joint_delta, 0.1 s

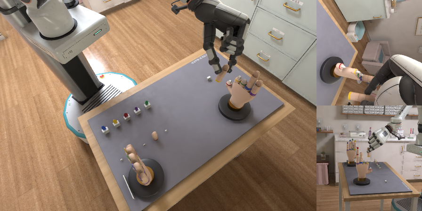R joints -20 29 99 -94 18 31, 784 151 961, 48 -55 -68, 68 72 -11, 4, tips 22 49 176, 23 84 178, 9 64 89, -14 61 79, -31 59 72. Torso joints 518. Base. Camera 885 -257 1373, -38 37 -85, 79 61 -8

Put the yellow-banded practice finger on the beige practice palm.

R450557417467615545496t502518494i503484494m500499501r500500500l501500500 B500500500
